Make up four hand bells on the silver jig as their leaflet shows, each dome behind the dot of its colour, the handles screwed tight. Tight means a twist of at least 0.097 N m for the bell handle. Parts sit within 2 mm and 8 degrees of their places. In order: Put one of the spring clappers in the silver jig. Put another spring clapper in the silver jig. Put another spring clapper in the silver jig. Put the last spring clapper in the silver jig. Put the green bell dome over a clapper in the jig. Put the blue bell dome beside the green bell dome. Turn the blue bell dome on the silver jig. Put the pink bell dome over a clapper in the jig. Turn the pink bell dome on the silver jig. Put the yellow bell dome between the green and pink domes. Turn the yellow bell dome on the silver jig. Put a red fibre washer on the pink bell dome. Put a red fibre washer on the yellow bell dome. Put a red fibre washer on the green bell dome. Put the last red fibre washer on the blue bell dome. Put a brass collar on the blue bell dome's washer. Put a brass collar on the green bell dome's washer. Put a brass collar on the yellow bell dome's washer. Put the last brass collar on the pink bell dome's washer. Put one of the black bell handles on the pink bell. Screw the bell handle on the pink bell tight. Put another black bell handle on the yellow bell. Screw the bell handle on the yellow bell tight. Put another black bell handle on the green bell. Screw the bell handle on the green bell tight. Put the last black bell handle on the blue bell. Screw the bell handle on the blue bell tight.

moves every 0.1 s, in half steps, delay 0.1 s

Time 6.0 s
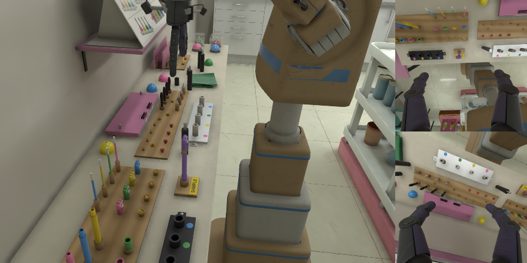C531 R486590551498600502526502404098t500442646i500556647e523502588 L488568448501600500510500600126t500575646i500426647e515495401

R502566584507422503500t500507500i500489496
R502566580509422504500t500508500i500489492e504542550
R501566577509424504500t500508500i500487485e503556552
R501568577510424502500t500508497i500488487e506566555
R502568580511422500500t500508494i500489492e509566550
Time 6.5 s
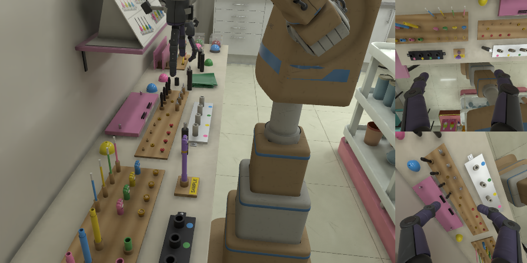C531 R485608573494600505584508447068t500452646i500537639e525512603 L488568448501600500510500600126t500575646i500426647e515495401

R502566580513424501500t500508491i500490498e515560546
R500570579513424501500t500512487i500487499e519568546 L504498500
R500570574513424501500t500511490i500489500e523572543
R502572575513420499500t500508494i500495500e525568537
R501570572515422500500t500505498i500497500e521558527
